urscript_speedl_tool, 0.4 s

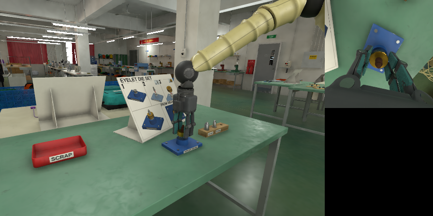R 90 265 653, 0 100 1, 72 1 -70, 42. Base. Camera 334, 1 26 97, 100 -3 0

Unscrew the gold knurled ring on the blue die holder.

speedl(in_tool([0.001, 0.000, -0.001, 0.00, 0.01, -2.11]), a=5)
rq_move(191)
set_base([0.000, 0.000, 0.000])
